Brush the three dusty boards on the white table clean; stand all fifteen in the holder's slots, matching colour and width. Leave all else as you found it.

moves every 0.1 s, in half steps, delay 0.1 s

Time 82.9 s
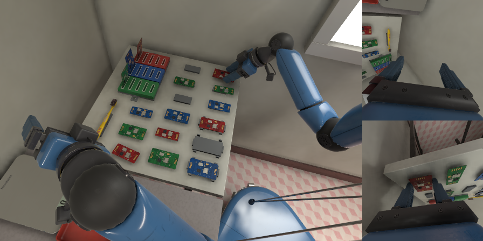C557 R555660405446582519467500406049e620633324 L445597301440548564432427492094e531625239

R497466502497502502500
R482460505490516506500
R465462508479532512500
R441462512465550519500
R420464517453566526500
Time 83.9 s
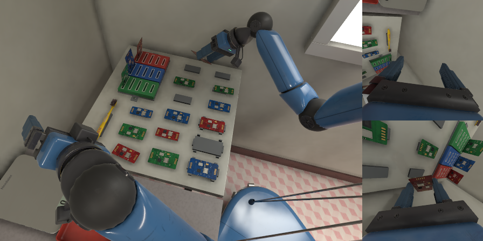C557 R526642411437575519423441476049e607628339 L445597301440548564432427492094e531625239

R406478520432574533500
R407482522430572534500
R407484522429570533500
R406486520427568534500
R406488520427566534500
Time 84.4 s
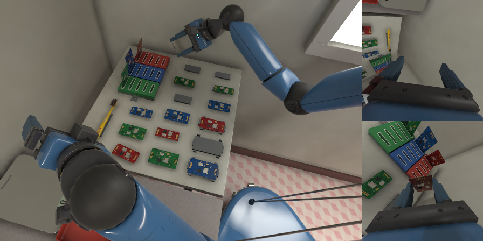C557 R500637417428567520458436565049e593620348 L445597301440548564432427492094e531625239

R409492521426564532500
R415498520430558530500
R435508515445546524500
R456516511460532518500
R478520505478516510500
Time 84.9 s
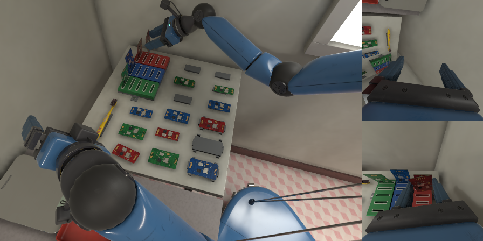C557 R476636422422559520517490598049e580609355 L445597301440548564432427492094e531625239

R495518503493506504500
R501514502
hold
hold
hold
